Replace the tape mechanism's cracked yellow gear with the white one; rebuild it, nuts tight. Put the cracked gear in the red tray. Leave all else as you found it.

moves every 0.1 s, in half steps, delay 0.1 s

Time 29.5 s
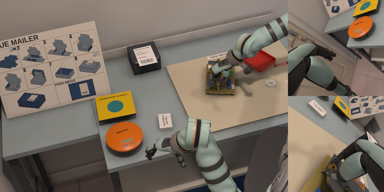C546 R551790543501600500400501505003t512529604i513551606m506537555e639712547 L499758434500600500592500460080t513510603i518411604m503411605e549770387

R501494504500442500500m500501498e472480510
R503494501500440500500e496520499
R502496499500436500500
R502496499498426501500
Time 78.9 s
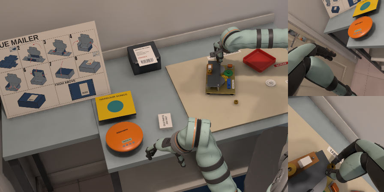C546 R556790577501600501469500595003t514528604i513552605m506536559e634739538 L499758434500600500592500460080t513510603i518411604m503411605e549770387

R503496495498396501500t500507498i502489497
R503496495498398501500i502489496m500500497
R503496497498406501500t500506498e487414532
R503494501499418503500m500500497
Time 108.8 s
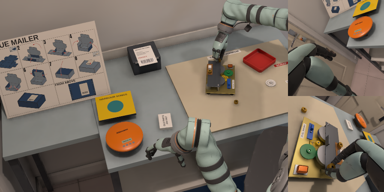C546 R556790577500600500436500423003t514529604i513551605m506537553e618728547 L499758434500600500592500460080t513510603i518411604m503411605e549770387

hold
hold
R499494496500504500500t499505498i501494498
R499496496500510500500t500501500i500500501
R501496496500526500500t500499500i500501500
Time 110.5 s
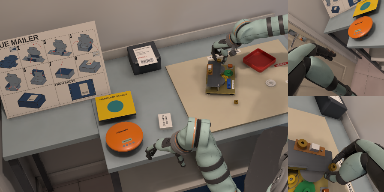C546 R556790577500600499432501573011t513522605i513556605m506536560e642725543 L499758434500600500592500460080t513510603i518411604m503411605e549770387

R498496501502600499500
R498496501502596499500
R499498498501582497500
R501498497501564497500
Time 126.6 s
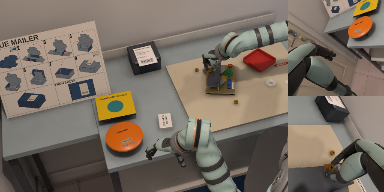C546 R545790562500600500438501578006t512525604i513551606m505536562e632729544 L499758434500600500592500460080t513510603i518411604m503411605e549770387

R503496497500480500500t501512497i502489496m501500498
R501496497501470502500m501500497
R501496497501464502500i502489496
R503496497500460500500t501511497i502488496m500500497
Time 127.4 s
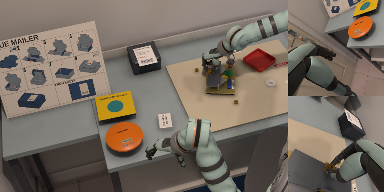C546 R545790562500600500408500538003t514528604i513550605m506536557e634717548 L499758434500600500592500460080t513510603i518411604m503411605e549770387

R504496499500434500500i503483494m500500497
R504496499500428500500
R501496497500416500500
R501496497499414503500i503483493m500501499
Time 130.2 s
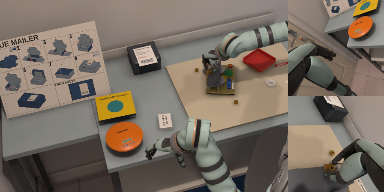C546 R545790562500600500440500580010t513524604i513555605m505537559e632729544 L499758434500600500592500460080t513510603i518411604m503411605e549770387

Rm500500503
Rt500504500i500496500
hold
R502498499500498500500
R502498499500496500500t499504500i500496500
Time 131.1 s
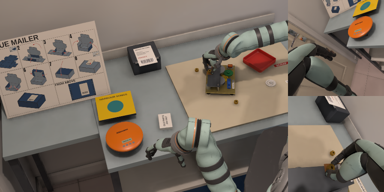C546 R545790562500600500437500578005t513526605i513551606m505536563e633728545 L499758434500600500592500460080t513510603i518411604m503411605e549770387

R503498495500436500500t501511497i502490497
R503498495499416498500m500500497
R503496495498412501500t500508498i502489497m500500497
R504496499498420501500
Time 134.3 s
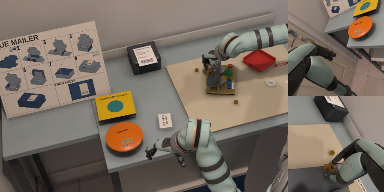C546 R545790562500600500440500580009t513524604i513556605m505535559e633732543 L499758434500600500592500460080t513510603i518411604m503411605e549770387

Rt500504500i500496500m500502503
R501498497500498500500i500495500
Rt500502500i500495500
R502496499500496500500t500498500i501495500
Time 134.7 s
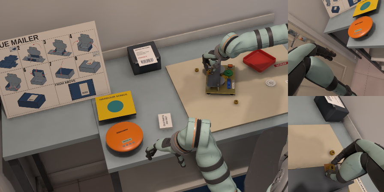C546 R545790562501600500439500579006t513526604i513552605m506537562e633732543 L499758434500600500592500460080t513510603i518411604m503411605e549770387

R502496499500494500500t500503499i501497499
R501496497500488500500t500508498i501493497m500500498
R503496495501470502500t500512497i501491496m500500497
R503496495500446500500
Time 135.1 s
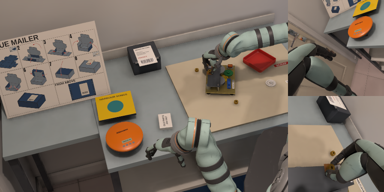C546 R545790562501600500435501576005t513526604i513551605m506537562e633730544 L499758434500600500592500460080t513510603i518411604m503411605e549770387

R503498495497422499500i502490497m500500497
R503498495498408501500t501509497
R503496497499412503500m500500497
R503496501501420502500t502507498
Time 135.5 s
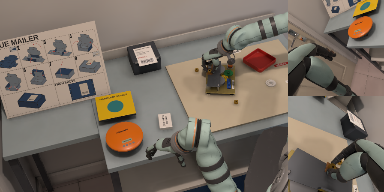C546 R545790562501600499405501531003t512529604i513552605m506537558e635718547 L499758434500600500592500460080t513510603i518411604m503411605e549770387

R501496502500416500500
R499496498500406500500i502488496m500500498
R501496496499414503500
R501496496499436503500
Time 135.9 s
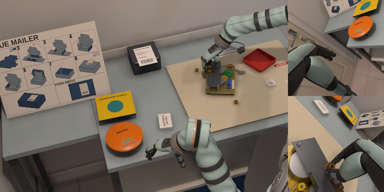C546 R545790562501600500405501467003t514529604i514551605m506537556e629720548 L499758434500600500592500460080t513510603i518411604m503411605e549770387

R499496496500462500500i501489496m500500498
hold
hold
hold
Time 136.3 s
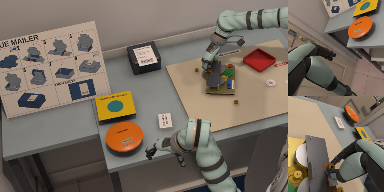C546 R545790562500600499420500440003t514528604i514550605m506537554e624724548 L499758434500600500592500460080t513510603i518411604m503411605e549770387

Rt500509497i501491497m500501499
R501496497500504500500t500504499i500496499
R501496497500512500500t500499500i501500500m500500501
R503496497502546499500i500501500m500499501
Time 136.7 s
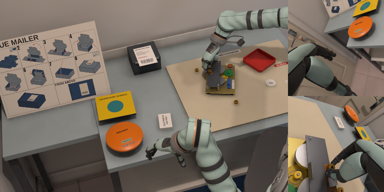C546 R545790562500600499419500441004t513527604i513550605m506538553e624724548 L499758434500600500592500460080t513510603i518411604m503411605e549770387

R504498499502582499500t500498500i500502500
R504496499500590500500i500502500
R503496497501582502500t500498500
R500498494501578502500e520496496
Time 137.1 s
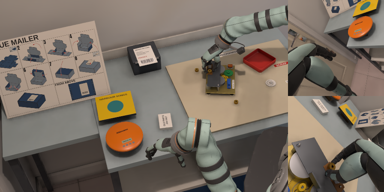C546 R545790562501600500401501487007t513526604i513554605m506537554e631716549 L499758434500600500592500460080t513510603i518411604m503411605e549770387

R497498492498580501500e529552480
R499496498500586500500e519574475
R501494502503594501500i499500500m500500503
R499494503504592501500t500499500i499501500m500500505
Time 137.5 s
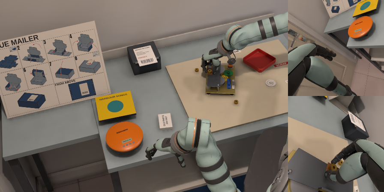C546 R545790561501600498411502546009t513524604i514554605m506537554e635723546 L499758434500600500592500460080t513510603i518411604m503411605e549770387

R501494502504560501500m500500505
R502496499502522499500m500500502
Rm500500502
hold
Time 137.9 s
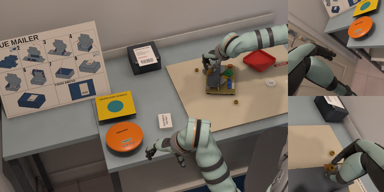C546 R545790562500600500440500580010t513524604i513555605m506537559e633732543 L499758434500600500592500460080t513510603i518411604m503411605e549770387

hold
Rm499500502
R499496498t500505500i500495500m499500503
hold
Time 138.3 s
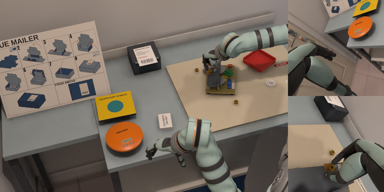C546 R545790562500600500440500580010t513524604i513555605m506537560e633733543 L499758434500600500592500460080t513510603i518411604m503411605e549770387

Ri500495500m500500501
R501498497500498500500t500499500i501494500
R502498499500496500500t500503499i501496499
R504498499500494500500t500508498i501492497m500500498
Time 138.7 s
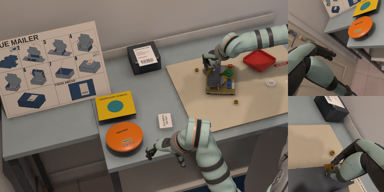C546 R545790562500600500439500579005t513526605i513551606m505536562e633732543 L499758434500600500592500460080t513510603i518411604m503411605e549770387

R503498497500482500500t501512496i502490495m500500497
R503496495500462500500
R503496495500438500500t500511497i502489497m500500497
R504498494498416501500m500500497
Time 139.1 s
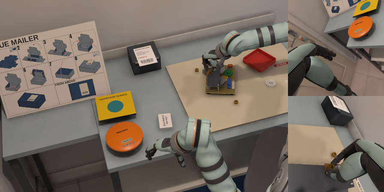C546 R545790562500600500427501569003t513528604i514550605m505537560e635729544 L499758434500600500592500460080t513510603i518411604m503411605e549770387

R503498495498408501500i501487496
R502496499500414500500t501507498m500500497
R503496501500420500500
R502498499500414500500
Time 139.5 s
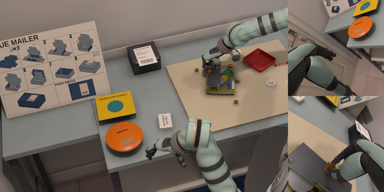C546 R545790562501600500401501511003t513529604i513552606m505537557e633716548 L499758434500600500592500460080t513510603i518411604m503411605e549770387

R501496497499406503500i502487496m500500498
R501496496497420503500
R499496496498444501500
R501496496500472500500t500509497m500501498
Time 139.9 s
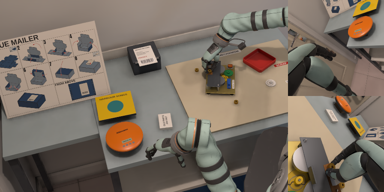C546 R545790562500600500413500450003t514528604i513551606m505537555e627723548 L499758434500600500592500460080t513510603i518411604m503411605e549770387

R501496496
hold
hold
R501496497500502500500t500508498i502491497
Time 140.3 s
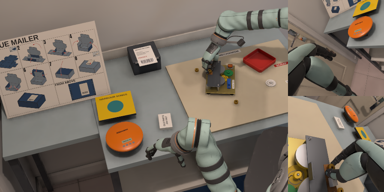C546 R545790562500600499420499440004t514527604i513550606m505538553e624724548 L499758434500600500592500460080t513510603i518411604m503411605e549770387

R501496497500512500500t500503499i501496499
R504498499501548497500t500499500i500501500
R504498499501582497500t500499500
R504496499502586499500t500498500i499502500
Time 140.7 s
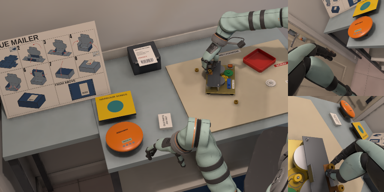C546 R545790562501600500411501454005t513527604i513551606m505538553e627722548 L499758434500600500592500460080t513510603i518411604m503411605e549770387

R503496497501580502500t500497500i499502500
R500498494499576503500i499502499e515486499
R498498494498578501500i500501499e524540484
R499496498500584500500
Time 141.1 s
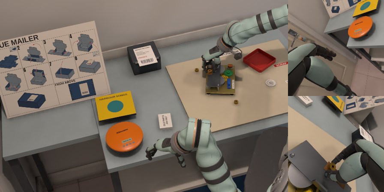C546 R545790562501600499401501514009t513524604i512554606m505538553e633715549 L499758434500600500592500460080t513510603i518411604m503411605e549770387

R501494502503592501500i500501500m500499504
R498494501504594501500m500499503
R498494501504564501500m500499507
R499494498502526499500m500500504
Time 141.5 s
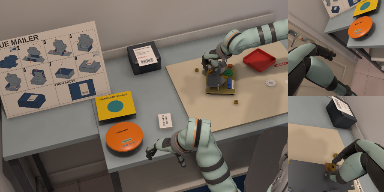C546 R545790562500600499431501573010t513524604i513556605m505537555e634729544 L499758434500600500592500460080t513510603i518411604m503411605e549770387

Rm500500503
Rm500500502
Rt499502500i500497500m500500504
R501498497t500504500i501495500m500500503
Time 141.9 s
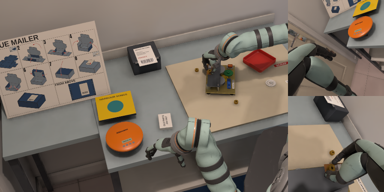C546 R545790562500600499440501580010t513524604i513556605m505536559e633731543 L499758434500600500592500460080t513510603i518411604m503411605e549770387

R501498497500498500500t500504500i501494500
Rt500504500i501494500
R502496499500496500500t500501500i500498500
R502498499500494500500t500504499i500495498
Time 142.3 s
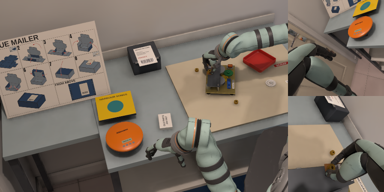C546 R545790562500600499439501579005t513526605i513552606m505536562e633731543 L499758434500600500592500460080t513510603i518411604m503411605e549770387

R501498497500492500500t501509497i501491496m500500498
R503496497502476499500t501511496i502489496m500500497
R503496497501454502500
R503498495498428501500t500510497m500500497
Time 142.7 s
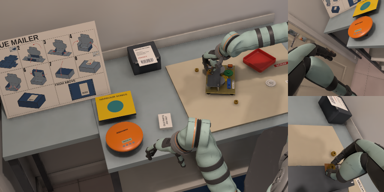C546 R545790562501600500431501573003t513528604i513551605m505537561e634729544 L499758434500600500592500460080t513510603i518411604m503411605e549770387

R504498492497408499500m500500497
R503496497500408500500
R503496501501418502500
R503496501500420500500t502507498i502487496m500500497
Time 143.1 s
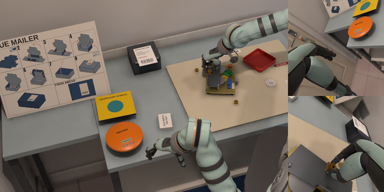C546 R545790562501600500402501520003t512529604i514552606m505537557e634716548 L499758434500600500592500460080t513510603i518411604m503411605e549770387

R502496499498410501500
R499496496497410503500
R499496496499428503500t500508498m500501498
R501496496500454500500
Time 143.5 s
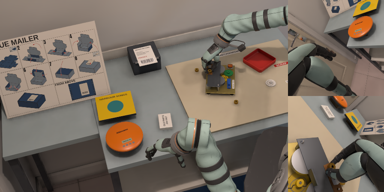C546 R545790562500600500410500457003t514528604i514551606m506537555e628721548 L499758434500600500592500460080t513510603i518411604m503411605e549770387

R501496496500480500500
hold
hold
hold
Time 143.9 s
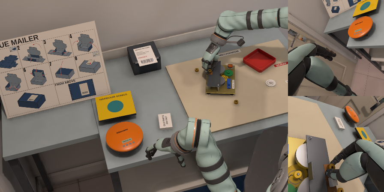C546 R545790562500600500421500439004t513527604i514550605m506538553e624724548 L499758434500600500592500460080t513510603i518411604m503411605e549770387

R501496497500504500500t500506498i500494498
R503496497500514500500t500501500i500499500
R504496499500548500500t500499500i500501500
R504498499501580497500t500498500i500501500
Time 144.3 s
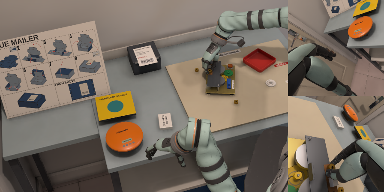C546 R545790562500600500418500443005t513527604i514551606m506538553e625723548 L499758434500600500592500460080t513510603i518411604m503411605e549770387

R504496499502586499500t501497500i500502500
R503496497501580502500i500502500
R501498496498578501500i500501499e515488499
R498498494498578501500t500499500e522544484
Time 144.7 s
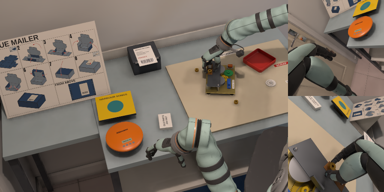C546 R546790562501600500400501500009t513524604i514555606m506538553e632714549 L499758434500600500592500460080t513510603i518411604m503411605e549770387

R499496496503584501500
R501494502503594501500i500501500m500499502
R499492503503596501500m500499504
R498494501503564501500m500500505
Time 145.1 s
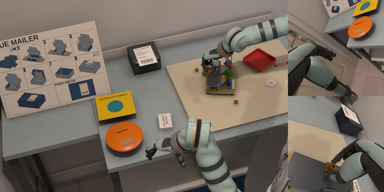C546 R545790562501600499420501559010t513524604i514555605m506537553e635725545 L499758434500600500592500460080t513510603i518411604m503411605e549770387

Ri499500500m500500505
R501496497502504499500m500500505
Rm500499503
Rm500500502
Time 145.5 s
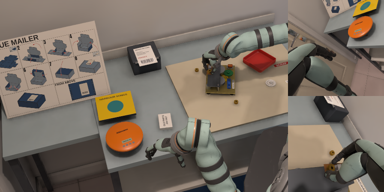C546 R545790562500600500440500580010t513524604i513555605m506537560e633731543 L499758434500600500592500460080t513510603i518411604m503411605e549770387

Rt500502500i500498500m500500502
Rt500505500i500496500
Ri500495500
R501498497500498500500t499505500i500495500
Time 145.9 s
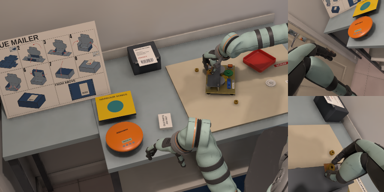C546 R545790562500600500440500580007t513525604i513554605m506536562e633731543 L499758434500600500592500460080t513510603i518411604m503411605e549770387

Rt499499500i500495500
R502498499500496500500t500504499i500497499
R501498497500490500500t501508497i501493497m500500498
R501496497500474500500t501513496i502490496m500500497
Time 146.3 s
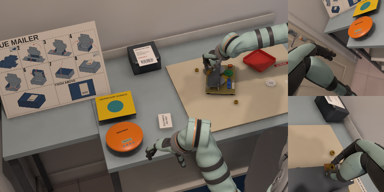C546 R545790562500600500438500578005t513526605i513551606m506536563e633731543 L499758434500600500592500460080t513510603i518411604m503411605e549770387

R501496497500454500500t501511496
R503498495500430500500m500500497
R504498492499410498500m500500497
R503496497498408501500t500509498
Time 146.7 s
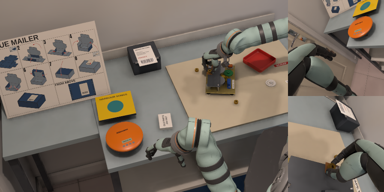C546 R545790562501600500415501553003t513529604i513551605m506537560e635723546 L499758434500600500592500460080t513510603i518411604m503411605e549770387

R503496501498418501500t501508498m500500497
R501496502500420500500
R501496497500408500500
R501496496499408503500i502488496m500500498
